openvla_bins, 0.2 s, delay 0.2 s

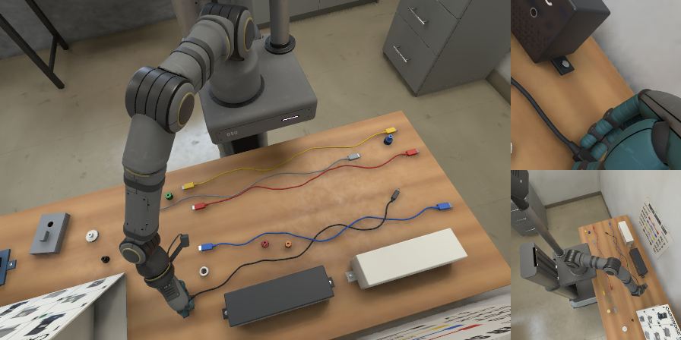R -168 322 706, 8 48 87, 42 78 -47, 12, tips 12 25 105, 18 50 105, 4 49 105. Base. Camera 769, -8 -48 -87

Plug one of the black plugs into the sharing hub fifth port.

128 128 128 128 128 128 0 128 128 127 128 128 128 128 130 128 128 128 128
